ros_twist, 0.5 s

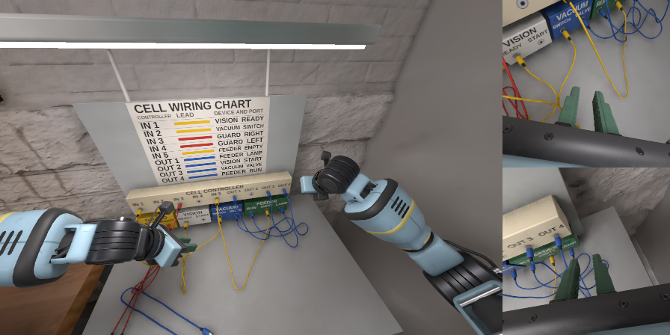R 543 -204 233, 60 2 -80, 4 -100 0, 21. L 375 182 177, 46 -36 -81, -61 -79 1, 21. Base. Head 0 34. Camera 97 0 642, 83 0 -56, 0 -100 0

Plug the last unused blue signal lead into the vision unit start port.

right_twist: {linear: {x: -0.055, y: -0.059, z: 0.035}, angular: {x: 0.01, y: -0.15, z: -0.06}}
right_gripper: {position: 0.021}
left_twist: {linear: {x: -0.108, y: -0.038, z: -0.059}, angular: {x: 0.13, y: 0.10, z: -1.12}}
left_gripper: {position: 0.021}
cmd_vel: {linear: {x: 0.000, y: 0.000}, angular: {z: 0.000}}
head: {pan: 0.00, tilt: 0.00}
